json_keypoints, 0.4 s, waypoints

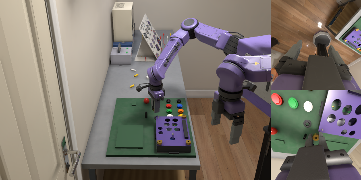R 428 -367 102, 0 0 -100, -2 100 0, 22. L 439 242 393, 0 0 -100, 0 -100 0, 94. Base. Camera 939 897 982, -27 -83 -49, -95 32 -2
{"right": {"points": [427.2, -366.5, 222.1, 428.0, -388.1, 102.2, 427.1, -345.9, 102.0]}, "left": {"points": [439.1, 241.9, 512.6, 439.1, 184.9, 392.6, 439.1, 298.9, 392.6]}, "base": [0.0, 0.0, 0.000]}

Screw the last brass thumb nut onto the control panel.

{"right": {"points": [419.3, -340.8, 206.2, 424.8, -348.9, 86.2, 413.9, -332.0, 86.3]}, "left": {"points": [439.4, 242.1, 511.9, 439.4, 185.1, 391.9, 439.4, 299.1, 391.9]}, "base": [-0.2, 0.0, 0.000]}
